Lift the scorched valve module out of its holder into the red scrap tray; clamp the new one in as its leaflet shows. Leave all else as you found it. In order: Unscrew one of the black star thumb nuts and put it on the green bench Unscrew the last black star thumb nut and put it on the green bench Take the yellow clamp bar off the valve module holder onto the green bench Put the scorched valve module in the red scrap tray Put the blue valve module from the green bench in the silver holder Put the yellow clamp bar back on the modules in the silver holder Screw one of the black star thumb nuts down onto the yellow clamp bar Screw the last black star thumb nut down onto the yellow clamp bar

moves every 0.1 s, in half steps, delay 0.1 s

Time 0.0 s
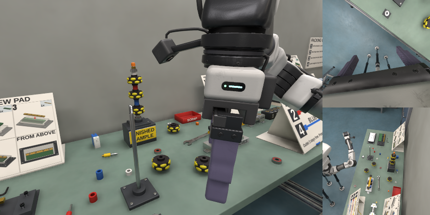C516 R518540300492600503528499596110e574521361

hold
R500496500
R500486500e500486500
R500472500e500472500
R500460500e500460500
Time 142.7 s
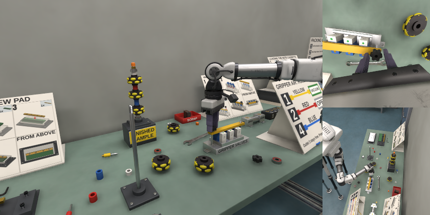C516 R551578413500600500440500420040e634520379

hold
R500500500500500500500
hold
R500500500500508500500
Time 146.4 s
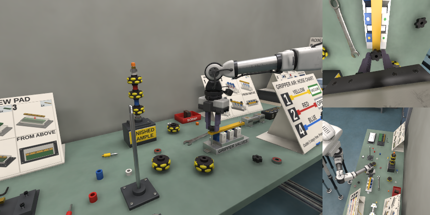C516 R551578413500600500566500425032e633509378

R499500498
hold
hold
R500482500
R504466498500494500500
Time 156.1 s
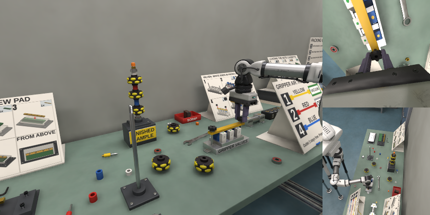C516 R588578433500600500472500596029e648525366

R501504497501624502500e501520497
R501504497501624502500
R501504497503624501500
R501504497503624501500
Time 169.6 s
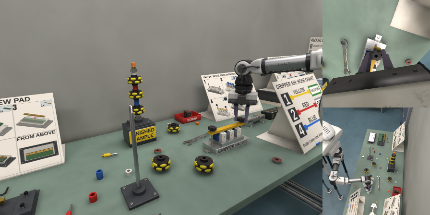C516 R588578433500600500582500443029e647509365

R502500499501574502511
Re517638503
Re514682502
hold
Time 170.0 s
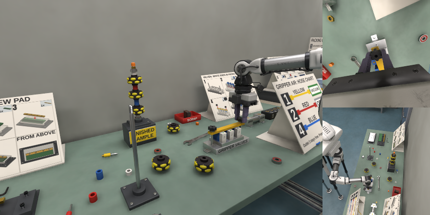C516 R588578433501600500541499409029e647514365

hold
R500500500502492499500
R500500500500454500500
R500500500500412500500
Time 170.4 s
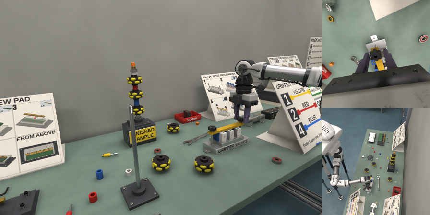C516 R588578433500600500542500409040e648529365

R500500500500388500500
R500500500500384500500
R500500500500386500500
R500500500502386499500
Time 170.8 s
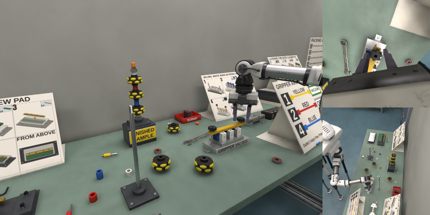C516 R588578433499600500595500470040e648528365

R500500500502384499500e500502500
R500500500499384498500
R500500500499386498500
R500500500500386500500
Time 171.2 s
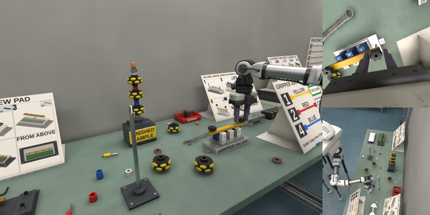C516 R588579433500600500591500542040e648528365

R500500500500384500500
R500500500500384500500
R500500500500386500500e500502500
R500500500500386500500
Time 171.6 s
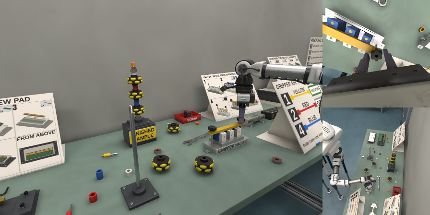C516 R588578433500600500529500596040e648526365

R500500500502384499500
R500500500501384497500
R500500500499386498500
R500500500500386500500
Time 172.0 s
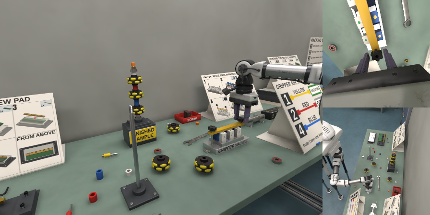C516 R588578433500600500448500586040e648526365

R501500502500384500500e500502500
R500500500499392498460
R500500500499432498500
R500500500500474500500
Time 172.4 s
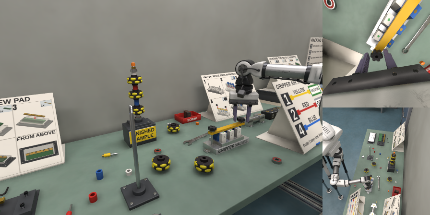C516 R588579433500600500402500520040e648526365

hold
hold
hold
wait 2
R500500500500550500500
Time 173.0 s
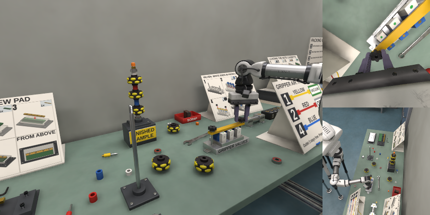C516 R588579433500600500400500509029e648525365

R500500500500600500500
R500500500500620500500
R502500499501622502500
R502500499501622502500
